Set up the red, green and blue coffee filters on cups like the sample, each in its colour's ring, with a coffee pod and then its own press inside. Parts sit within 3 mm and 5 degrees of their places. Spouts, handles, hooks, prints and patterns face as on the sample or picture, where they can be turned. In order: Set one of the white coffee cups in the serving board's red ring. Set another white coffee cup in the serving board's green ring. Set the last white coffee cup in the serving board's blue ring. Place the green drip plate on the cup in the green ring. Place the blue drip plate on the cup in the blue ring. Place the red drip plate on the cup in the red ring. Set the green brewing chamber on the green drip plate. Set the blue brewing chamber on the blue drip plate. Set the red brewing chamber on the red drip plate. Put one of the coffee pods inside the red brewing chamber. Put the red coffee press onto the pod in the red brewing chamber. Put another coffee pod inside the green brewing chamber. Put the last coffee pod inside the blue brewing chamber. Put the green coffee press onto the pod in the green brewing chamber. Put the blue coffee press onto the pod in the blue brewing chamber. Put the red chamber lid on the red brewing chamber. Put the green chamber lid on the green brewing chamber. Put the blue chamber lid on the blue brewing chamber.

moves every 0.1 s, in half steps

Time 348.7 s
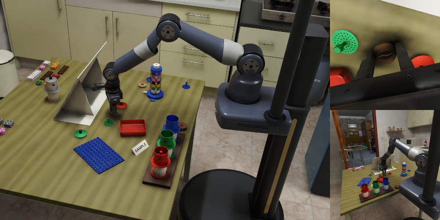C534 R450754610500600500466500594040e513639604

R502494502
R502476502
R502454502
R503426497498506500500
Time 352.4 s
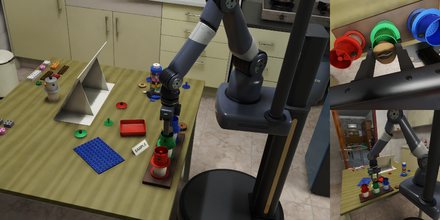C534 R514719535500600500520500598040e555592564

R502520502
R502510502
hold
hold
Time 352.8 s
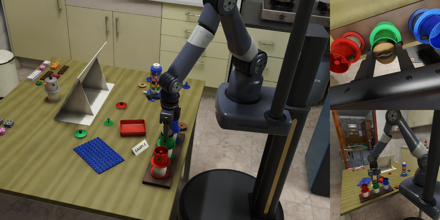C534 R515722535500600500520500598040e553594563

hold
R500498502500500500517
hold
hold
hold
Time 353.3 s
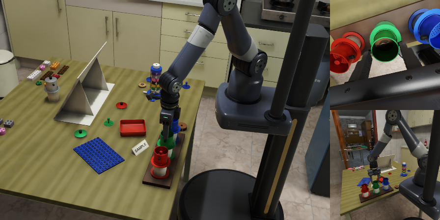C534 R515722535500600500520500598057e553594563

hold
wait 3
R502480502
R500462508
R491464541498496500500
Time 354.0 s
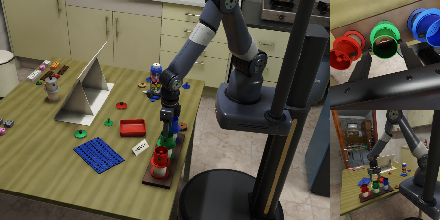C534 R514718536500600500520500598057e556592565

R480478578500494500500
R474496598500492500500
R473510600500490500500
R473518602500490500500
